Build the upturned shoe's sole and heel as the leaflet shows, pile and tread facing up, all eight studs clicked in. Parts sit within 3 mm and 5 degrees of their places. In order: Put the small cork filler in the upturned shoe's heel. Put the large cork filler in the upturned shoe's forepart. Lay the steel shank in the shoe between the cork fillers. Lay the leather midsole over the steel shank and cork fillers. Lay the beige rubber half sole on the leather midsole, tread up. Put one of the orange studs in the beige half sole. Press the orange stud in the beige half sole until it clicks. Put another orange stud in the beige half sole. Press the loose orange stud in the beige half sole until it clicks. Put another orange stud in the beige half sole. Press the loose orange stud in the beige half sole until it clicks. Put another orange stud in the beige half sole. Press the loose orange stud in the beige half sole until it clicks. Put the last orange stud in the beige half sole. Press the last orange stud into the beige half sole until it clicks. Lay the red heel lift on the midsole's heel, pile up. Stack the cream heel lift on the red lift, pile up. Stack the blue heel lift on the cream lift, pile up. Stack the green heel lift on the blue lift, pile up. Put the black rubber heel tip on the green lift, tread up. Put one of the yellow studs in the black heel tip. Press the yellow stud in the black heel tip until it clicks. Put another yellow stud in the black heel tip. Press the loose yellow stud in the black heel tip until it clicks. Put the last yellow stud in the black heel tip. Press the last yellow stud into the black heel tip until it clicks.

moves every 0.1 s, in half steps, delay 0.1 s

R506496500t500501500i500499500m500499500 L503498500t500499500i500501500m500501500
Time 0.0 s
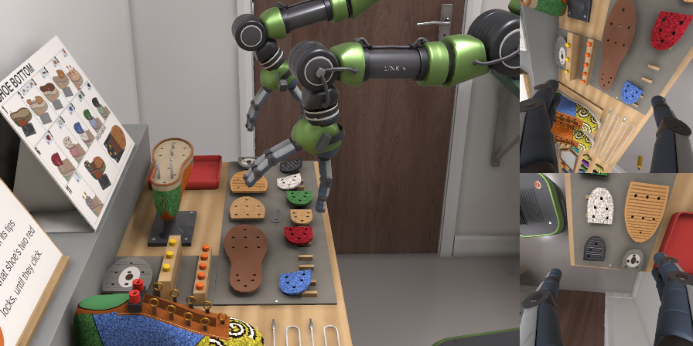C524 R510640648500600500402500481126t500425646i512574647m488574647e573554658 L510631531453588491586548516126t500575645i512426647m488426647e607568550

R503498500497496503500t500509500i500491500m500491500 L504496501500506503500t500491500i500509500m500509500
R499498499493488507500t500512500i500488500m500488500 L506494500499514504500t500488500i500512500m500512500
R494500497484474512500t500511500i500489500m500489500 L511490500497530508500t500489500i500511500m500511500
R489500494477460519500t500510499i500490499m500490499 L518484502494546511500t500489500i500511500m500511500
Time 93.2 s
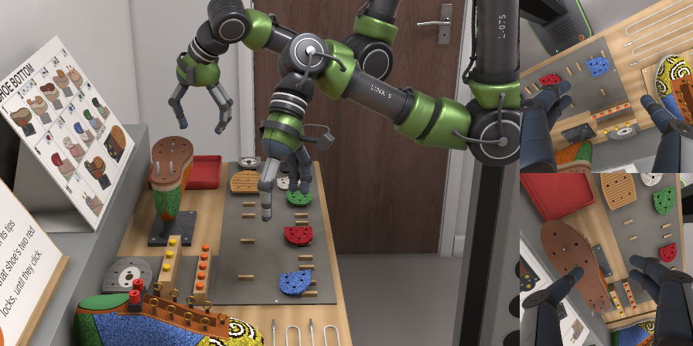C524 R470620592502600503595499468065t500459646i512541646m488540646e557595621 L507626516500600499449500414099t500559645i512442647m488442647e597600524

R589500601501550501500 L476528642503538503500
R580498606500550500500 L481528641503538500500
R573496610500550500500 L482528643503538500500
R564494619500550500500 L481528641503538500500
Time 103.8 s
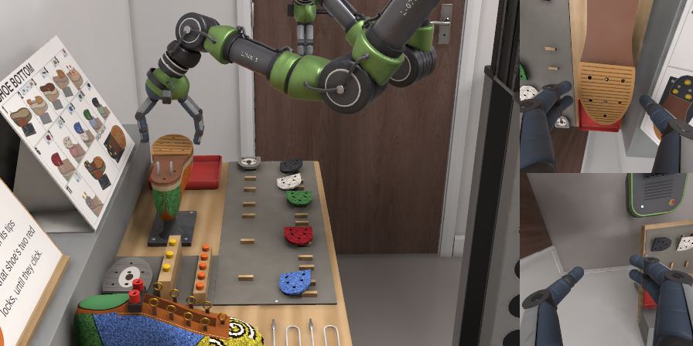C524 R528612702500600500497500400065t500459646i512540646m488540646e584600636 L450628597499600502400499500095t500557645i512444646m488444646e541586551

hold
hold
L504468490500498500500t500494500i500505500m500505500
L510444479500496500500t500487500i500512500m500513500
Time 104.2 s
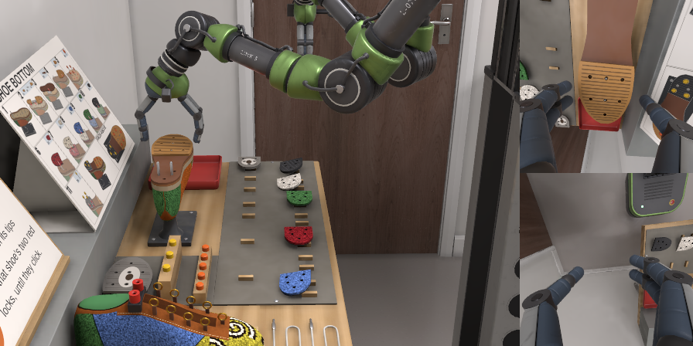C524 R528612702500600500497500400065t500459646i512540646m488540646e584600636 L450628597500600502400500500095t500557645i512444646m488444646e541586551

L525440442501490499500t500487500i500512500
L540462406500486497500t500487500i500512500m500512500
L552484375500482497500t500487500i500512500m500512500
L556496362499480496500t500488500i500512500m500512500
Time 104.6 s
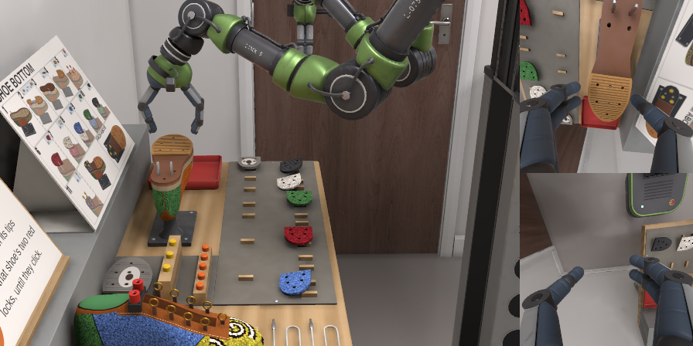C524 R528612702500600500497500400065t500459646i512540646m488540646e584600636 L454620588500600502400500494067t500542645i512457646m488458646e543588548

L558500358499478496500t500488500i500512500m500512500
L559502360499478496500t500488500i500512500m500512500
L559508360499476496500t500489500i500512500m500512500
L558518364499478496500t500489500i500512500m500512500
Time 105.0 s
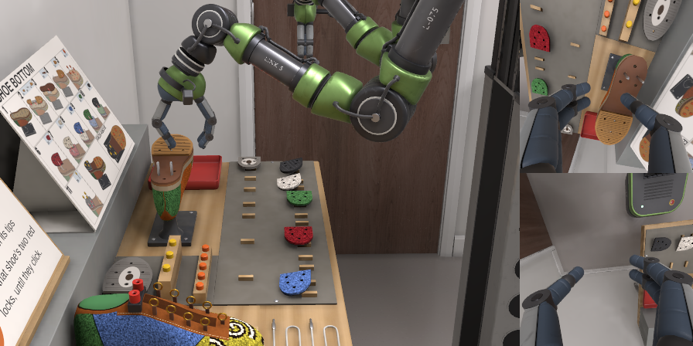C524 R528612702500600500497500400065t500459646i512540646m488540646e584600636 L463620566501600503402502483038t500527645i512471647m488472647e553594538

L546548381497478497500t500496500i500511500m500511500
L536584404497480497500t500496500i500505500m500505500
L521616432497482497500t500496500i500505500m500504500
L511634456499484499500t500494499i500503499m500503499
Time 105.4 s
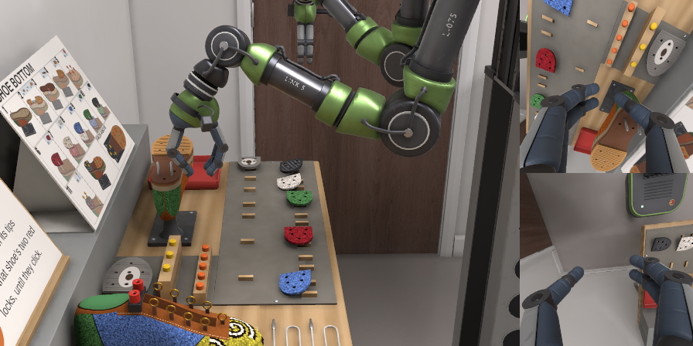C524 R528612702500600500497500400065t500459646i512540646m488540646e584600636 L470629548503600502404503471020t500520645i512482647m488482647e564598531

L503642472499486499500t500498500i500502500m500502500
L502640482500490500500t500495498i500505498m500505498
L503618489500492500500t500489496i500510497m500510497
L504590493t500501501i500500501m500500501
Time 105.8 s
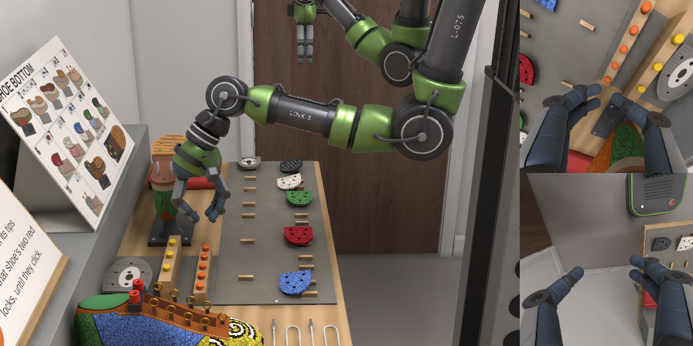C524 R528612702500600500497500400065t500459646i512540646m488540646e584600636 L470651543504600502407505464011t500515644i512486646m488486646e568599529

L504554496
L503526497
hold
Li500499500
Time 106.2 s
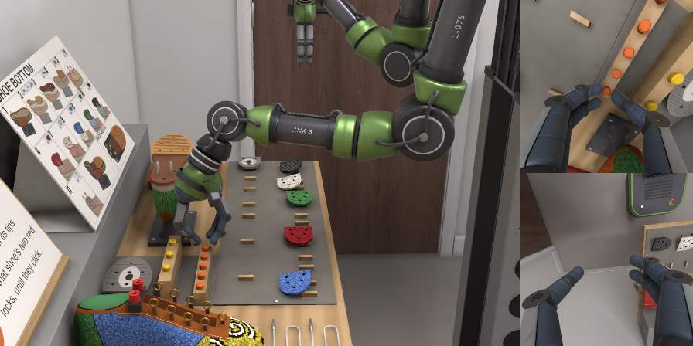C524 R528612702500600500497500400065t500459646i512540646m488540646e584600636 L471660542504600502407505463013t500516645i512485647m488486647e569599528

Lm500499500
hold
L501504499
L500512500
L500520500
L500524500
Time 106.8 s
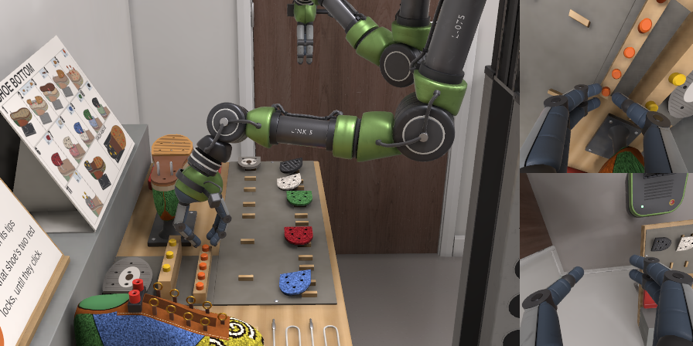C524 R528612702500600500497500400065t500459646i512540646m488540646e584600636 L470661542504600502407504463015t500516646i512485647m488485647e569599528

L500520500
hold
hold
hold
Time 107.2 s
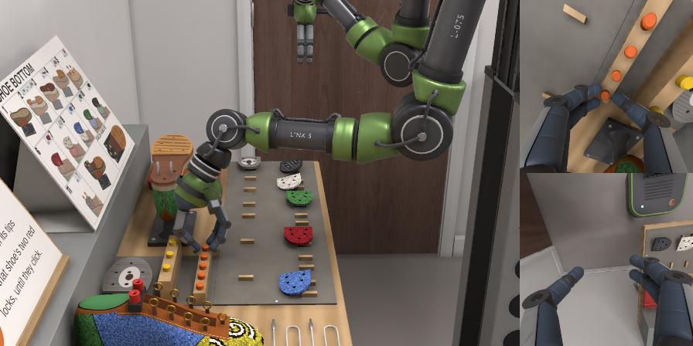C524 R528612702500600500497500400065t500459646i512540646m488540646e584600636 L470664542504600502407504463015t500516646i512485647m488484647e568599529

hold
L501504499t500495500i500505500m500504500
hold
Lt500495500i500506500
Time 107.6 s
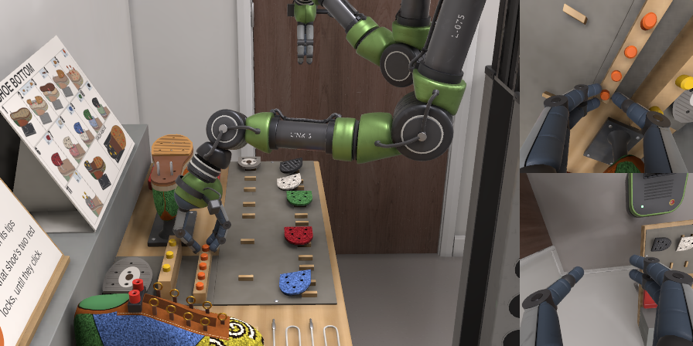C524 R528612702500600500497500400065t500459646i512540646m488540646e583600636 L470664542504600502407505463014t500516646i512485647m488484646e568599529

Lt500494500i500503500m500505500
Lt500499500i500501499
Lm500505500
Lm500505500
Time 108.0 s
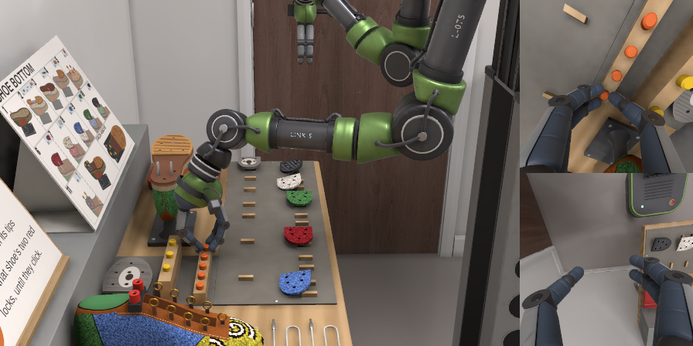C524 R528612702500600500497500400065t500459646i512540646m488540646e583600636 L470664542504600502407504463007t500511646i512488648m488487647e568599529

hold
Lm500506500
hold
Lm500506500
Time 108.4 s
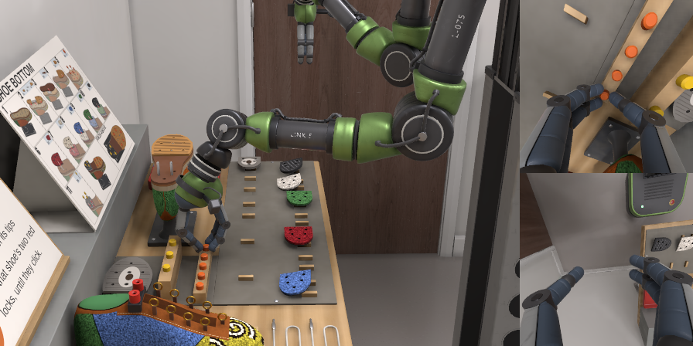C524 R528612702500600500497500400065t500459646i512540646m488540646e583600636 L470664542504600502407505463007t500512646i512488647m488488647e568599529

Lm500507500
hold
Lt500496498i500502499m500503498
Lt500495498i500503499m500504498
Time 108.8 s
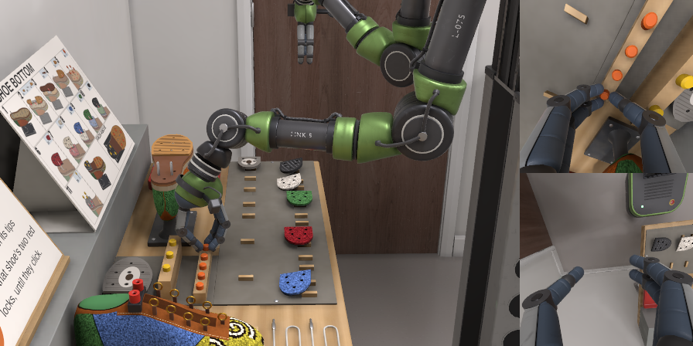C524 R528612702500600500497500400065t500459646i512540646m488540646e583600636 L470663543504600502407505463006t500512646i512488647m488490648e568599529

L500504497t500494498i500504499
L501496499
L503488497
L503482497
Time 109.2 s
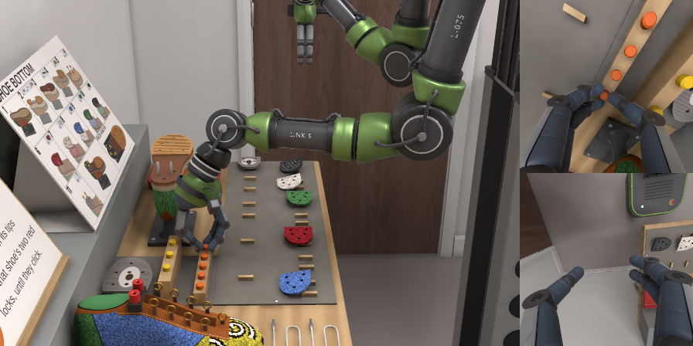C524 R528612702500600500497500400065t500459646i512540646m488540646e583600636 L470664542504600502407505463004t500511646i512488647m488490647e568599529

L503482497
hold
hold
hold
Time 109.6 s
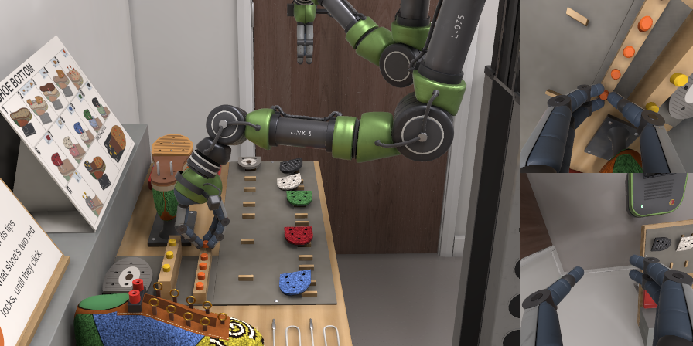C524 R528612702500600500497500400065t500459646i512540646m488540646e583600636 L470661542504600502407504463003t500510645i512489647m488491647e569599528

hold
L501474499
L501448499
L501410499
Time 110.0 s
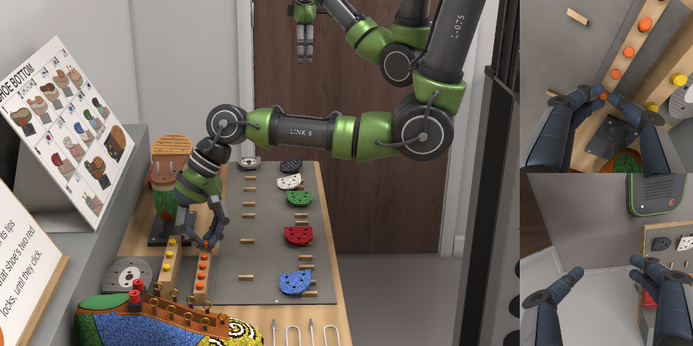C524 R528612702500600500497500400065t500459646i512540646m488540646e584600636 L470661542504600502407504463003t500510645i512489647m488491647e569599528

L503386500
L503368500
L501360501
L498358507
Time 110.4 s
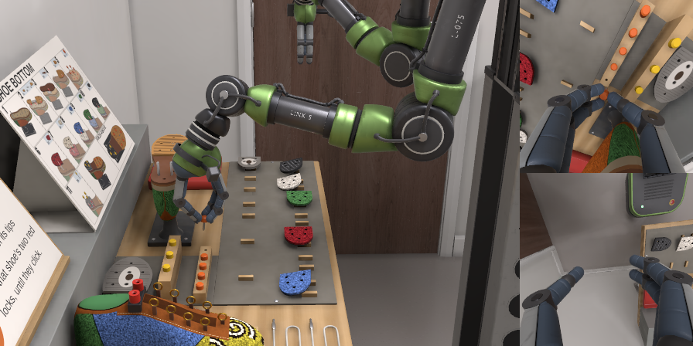C524 R528612702500600500497500400065t500459646i512540646m488540646e584600636 L470645542503600502407504462003t500510645i512489647m488491647e568599529

L491362517
L478380543499496499500
L463404572499494499500
L449440600499492499500
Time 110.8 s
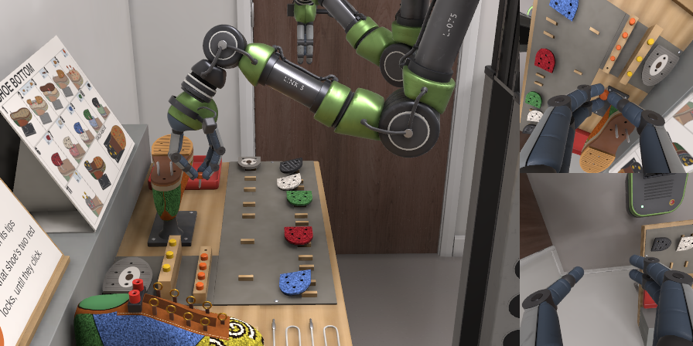C524 R528612702500600500497500400065t500459646i512540646m488540646e584600636 L469623545503600502407504462003t500510645i512489647m488491647e562597531

L441470615501490499500
L438490623501490499500
L436496626500490500500
L436498626500490500500
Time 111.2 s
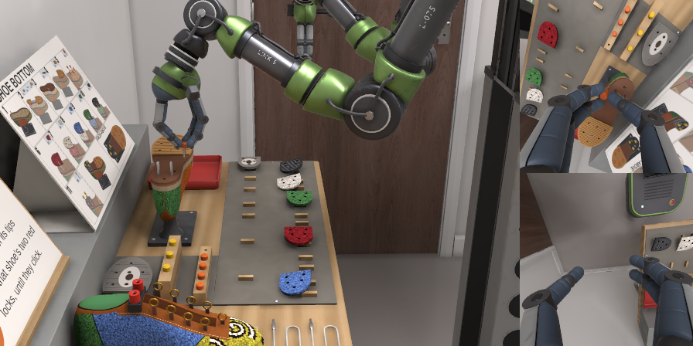C524 R528612702500600500497500400065t500459646i512540646m488540646e584600636 L460616561504600502410505458003t500510645i512489647m488491647e548592539

L437500625501490501500
L441512618501490501500
L446524605501492501500
L463538572501494501500
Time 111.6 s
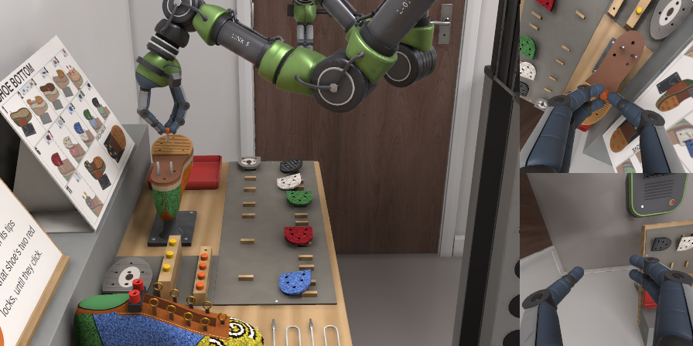C524 R528612702500600500497500400065t500459646i512540646m488540646e584600636 L449617582505600502412505453003t500510645i512489647m488491647e536583550

L480546539
L496536513
L501522501
hold
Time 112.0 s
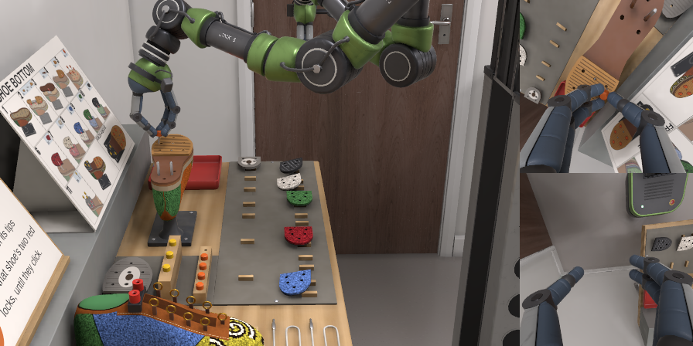C524 R528612702500600500497500400065t500459646i512540646m488540646e584600636 L444623591504600502413505450003t500510645i512489647m488491647e531578556

hold
Lt500497499i500504498m500504498
hold
L501500499504500499500
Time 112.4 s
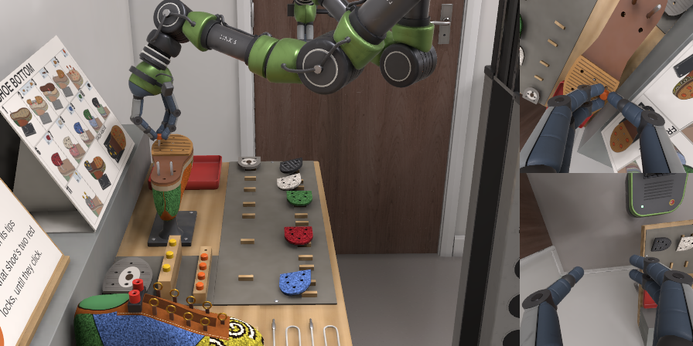C524 R528612702500600500497500400065t500459646i512540646m488540646e584600636 L444624591504600503413505450003t500510645i512489647m488491647e532578556

L500502497510500493500
L500502497513500490500
L500500497511500492500
L500500497
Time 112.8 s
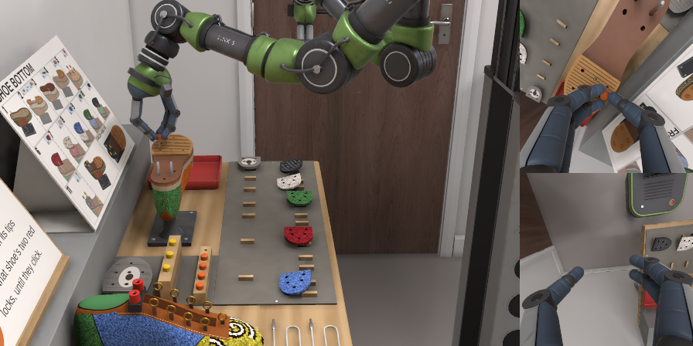C524 R528612702500600500497500400065t500459646i512540646m488540646e584600636 L444625591507600506413509451003t500510646i512489646m488491647e531578555

L501502499
L501504499
L503506500
L501508499
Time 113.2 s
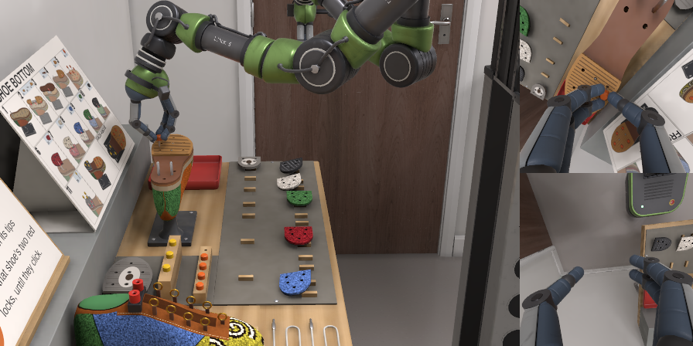C524 R528612702500600500497500400065t500459646i512540646m488540646e584600636 L443625591509599509414512451003t500510646i512489646m488491647e530577554

L503510497
L503508497
hold
hold
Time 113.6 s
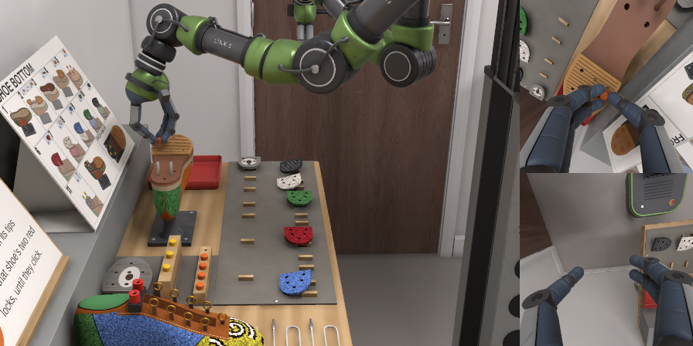C524 R528612702500600500497500400065t500459646i512540646m488540646e584600636 L444627591509599509414512451003t500510646i512489646m488491647e530577554

hold
L501500499497500503500
L503502497494500506500
L503504497490500507500
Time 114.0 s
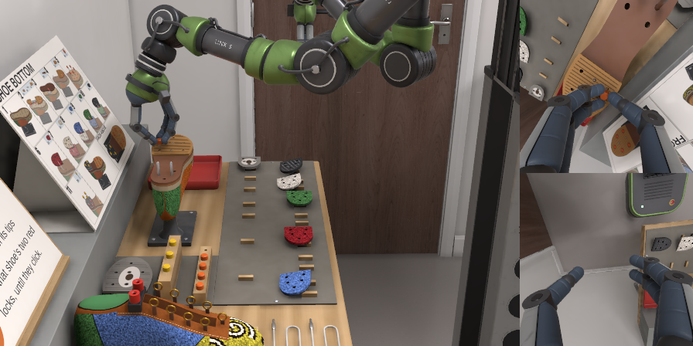C524 R528612702500600500497500400065t500459646i512540646m488540646e584600636 L444627591508599509414512451003t500510646i512489646m488491647e530577554

L503506497490500507500
L503512497491500506500
L503518497494500506500
L503516497
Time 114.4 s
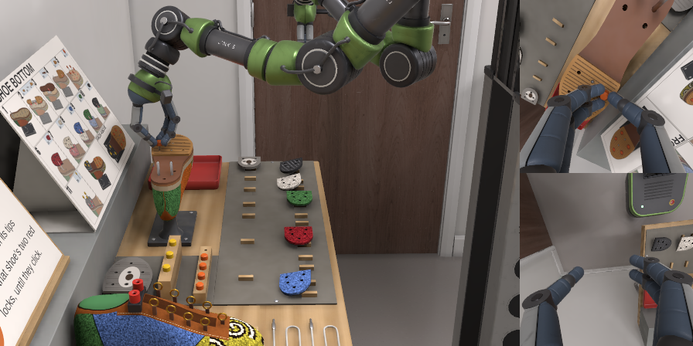C524 R528612702500600500497500400065t500459646i512540646m488540646e584600636 L443628591505600504413506450003t500510646i512489646m488491646e531578555

hold
hold
Lm500502500
hold
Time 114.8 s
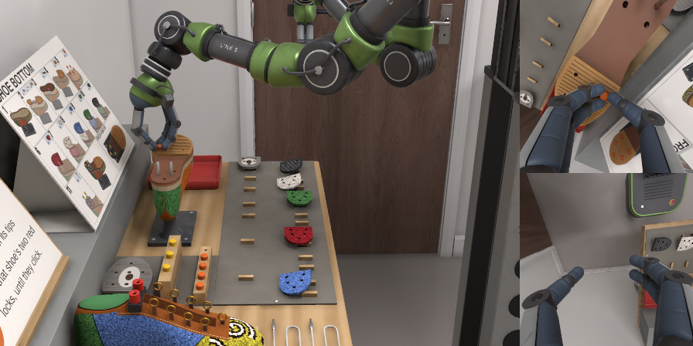C524 R528612702500600500497500400065t500459646i512540646m488540646e584600636 L444630591503600502413504450003t500510646i512489646m488491646e532578555

Li500502499
Lt500498499m500501499
Lt500501500i500501500
Lt500502500i500499500m500499500
